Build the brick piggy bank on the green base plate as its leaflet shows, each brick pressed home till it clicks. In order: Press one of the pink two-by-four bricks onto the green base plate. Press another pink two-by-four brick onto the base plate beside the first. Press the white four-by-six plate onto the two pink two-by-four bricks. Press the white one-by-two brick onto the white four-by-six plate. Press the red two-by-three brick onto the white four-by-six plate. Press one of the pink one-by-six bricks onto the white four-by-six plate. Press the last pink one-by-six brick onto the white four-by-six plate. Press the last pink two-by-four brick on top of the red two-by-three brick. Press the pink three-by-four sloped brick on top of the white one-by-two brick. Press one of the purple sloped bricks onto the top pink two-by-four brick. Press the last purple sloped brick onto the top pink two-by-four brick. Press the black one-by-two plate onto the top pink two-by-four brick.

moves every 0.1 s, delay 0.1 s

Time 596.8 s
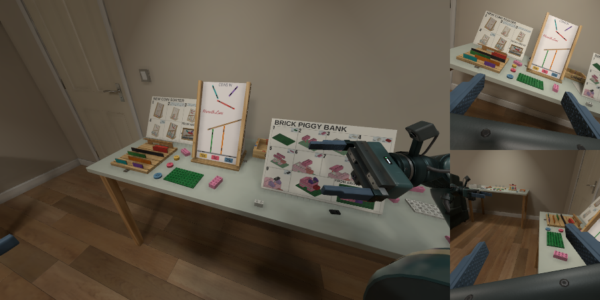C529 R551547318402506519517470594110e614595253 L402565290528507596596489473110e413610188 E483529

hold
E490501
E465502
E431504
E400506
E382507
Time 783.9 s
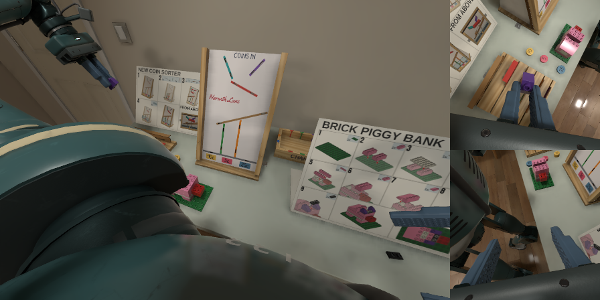C543 R554551261433569528538500592073e622553190 L413545372544590496496497400014e399509301 E545543

B500487516
B500484520
B501481524
B501479527
B502476531
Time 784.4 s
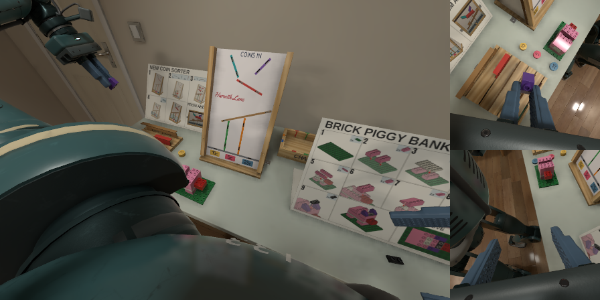C543 R554551262433569528538500592073e621553190 L413545372544590496496497400014e399509302 E545543

B502474534
B502471538
B501469540
B501467543
B502465545
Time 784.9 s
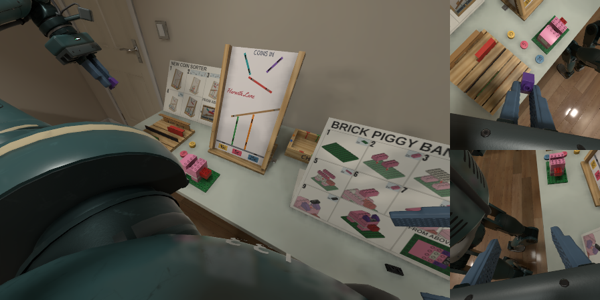C543 R554551262433569528538500592073e620553190 L413545372544590496496497400014e399509303 E545543

B503463548
B503462549
B502462550
B502461551
B502460552
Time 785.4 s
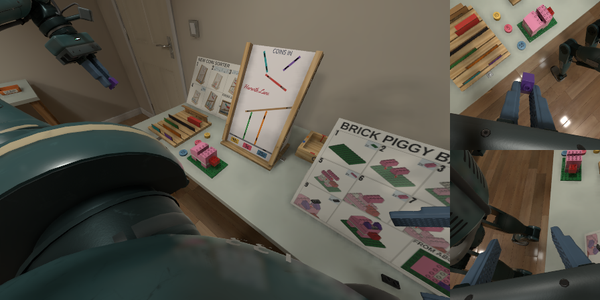C543 R554551262433569528538500592073e620553190 L413545372544590496497497400014e399509304 E545543

B503459553
B503460552
B503460552
B503461551
B503461551
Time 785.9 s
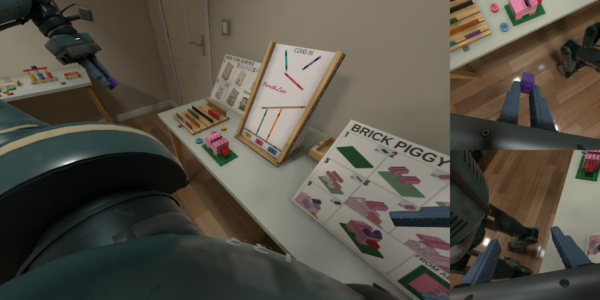C543 R554551262433569528538500592073e620553190 L413545372544590496497497400014e399509304 E545543

B502462550
B502463548
B502465545
B502467542
B502469540
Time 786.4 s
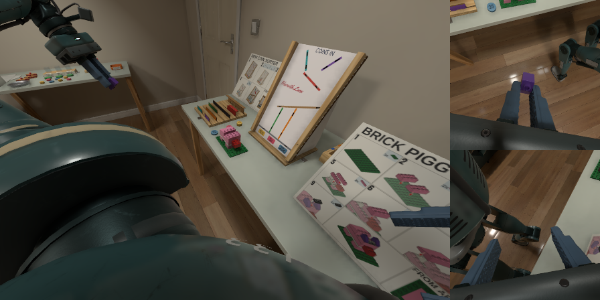C543 R554551262433569528538500592073e620553190 L413545372544590496497497400014e399509303 E545543

B501471538
B501473536
B501476531
B501479527
B501481524
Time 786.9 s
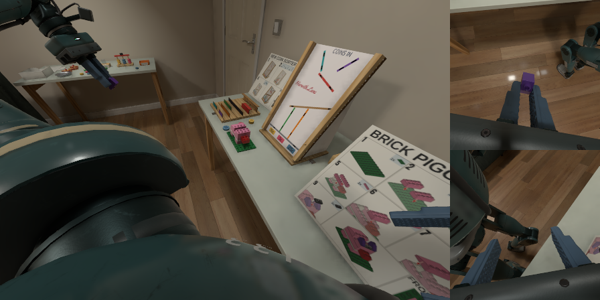C543 R554551262433569528538500592073e621553190 L413545372544590496497497400014e399509302 E545543

B501484521
B501488517
B500491513
B500494508
hold
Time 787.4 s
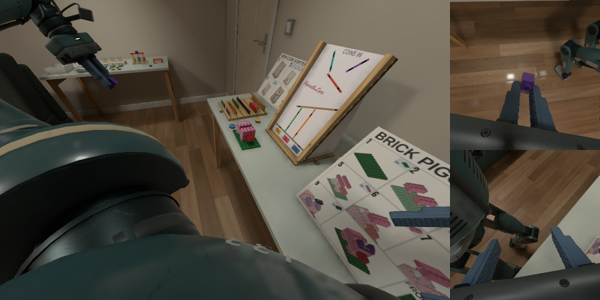C543 R554551262433569528538500592073e622553190 L413545372544590496496497400014e399509301 E545543

hold
hold
hold
hold
L502511503500497501500
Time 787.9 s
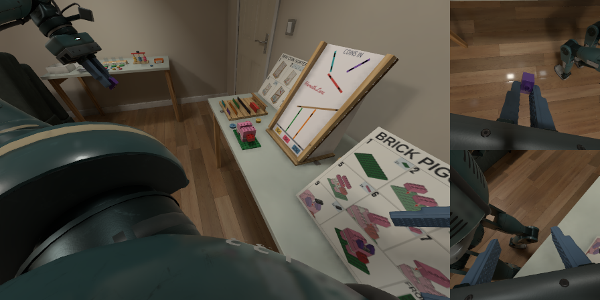C543 R554551262433569528538500592073e622553191 L413545372544590496496497400014e399509301 E545543

L504524506500493502500
L509535513500488502500
L514540519500484503500
L519542525500483504500
L522542528500482504500
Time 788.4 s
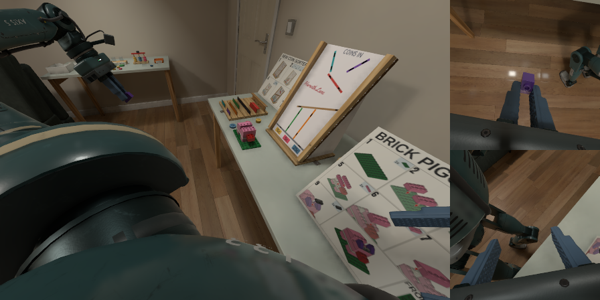C543 R554551262433569528538500592073e622553191 L418561378540592504516497401014e398511300 E545543

L524540530500482504500
L524538531500482504500
L525537531499482504500
L527536532498482504500
L528535531498482505500
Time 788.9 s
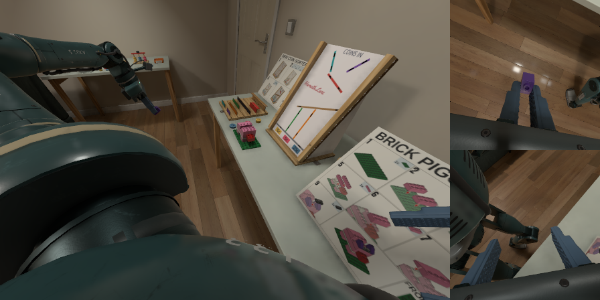C543 R554551262433569528538500592073e622553191 L431582394530595513547497412014e402514312 E545543

L530534530498481505500
L534531528498482505500
L537528525497482504500
L539524520496482504500
L540521516496481504500e526582524
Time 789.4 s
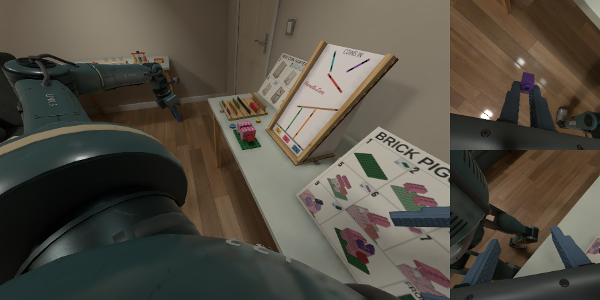C543 R554551262433569528538500592073e622553191 L448599408517597515573498431014e411529329 E545543

L543515510496481504500
L551507506495482504500
L551500499494482504500
L551495495494482504500
L550491490494482503500
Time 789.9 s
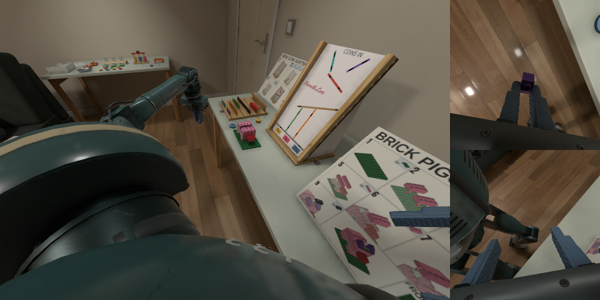C543 R554551262433569528538500592073e622553191 L474604411506599509591499459014e430560341 E545543

L550488487493482502500
L548487485493483502500
L548487484492483502500
L548488484492483501500e538490509
L548489485492483500500e534483508
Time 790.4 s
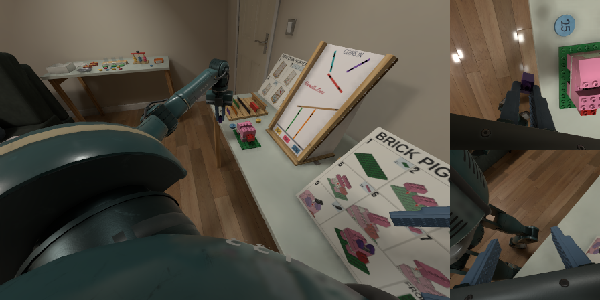C543 R554551262433569528538500592073e622553191 L500598403500600497599500490014e453562348 E545543

L549491485492483500500e535480507
L549493486492484499500e537483504
L541499489494486499500e532492500
L532505492495490499500e526496498
L517511496497494499500e515503498
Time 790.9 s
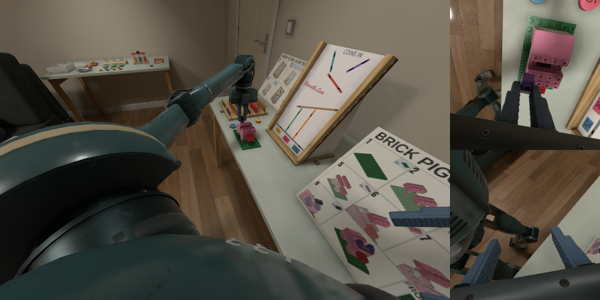C543 R554551262433569528538500592073e622553191 L524595396502599484598501518014e472554350 E545543

L506511499e504506498
L500511500e500505500
L500506500
L500503500
hold
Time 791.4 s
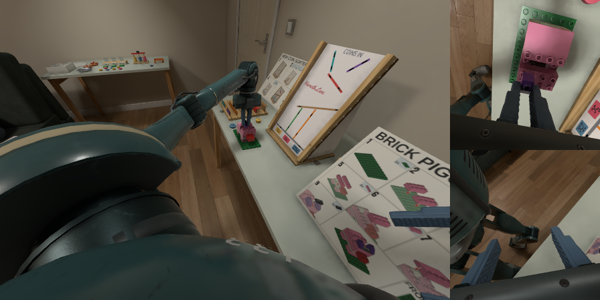C543 R554551262433569528538500592073e622553191 L527600395504598483598500521014e475556349 E545543

hold
L497503498500499500500
L494506495
L495507496501499500500
L498506499
L500504500
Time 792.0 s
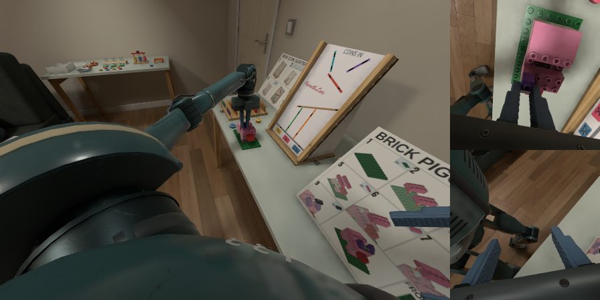C543 R554551262433569528538500592073e622553191 L525602394504598483597500523014e472558349 E545543

L500503500
L500503500
L500503500
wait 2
L501502499
L502501498500501500500
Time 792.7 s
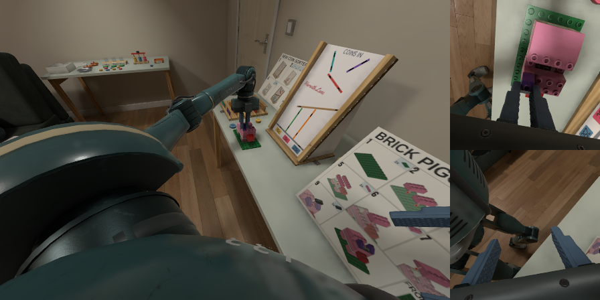C543 R554551262433569528538500592073e622553191 L525603394504599483597500523014e472559349 E545543

hold
hold
L500501500
L500502500
hold
L500502500
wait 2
L500505500
